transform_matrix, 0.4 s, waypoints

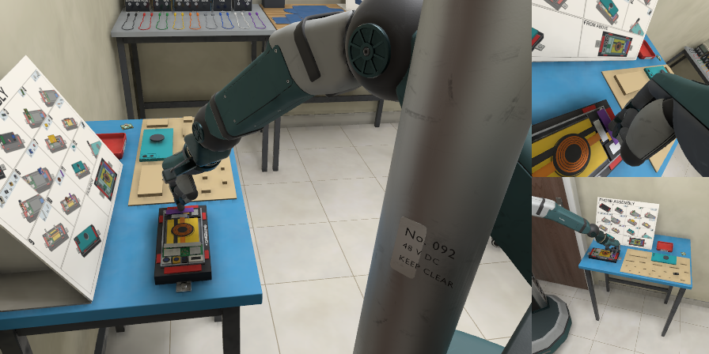R 156 698 42, 0 1 -100, 16 99 1, 0, tips 21 44 80, 17 47 124, 6 44 74. Base. Camera -253 110 542, 63 57 -53, 69 -73 3
matrix: -0.987 0.160 0.000 0.156 0.160 0.987 0.014 0.698 0.002 0.014 -1.000 0.042; gripper: 0.000; thumb: 0.021 0.044 0.080; index: 0.017 0.047 0.124; middle: 0.006 0.044 0.074
base: 0.000 0.000 0.000

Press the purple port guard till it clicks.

matrix: -0.987 0.158 0.000 0.156 0.158 0.987 -0.005 0.697 -0.001 -0.005 -1.000 0.050; thumb: 0.022 0.045 0.081; index: 0.017 0.048 0.125
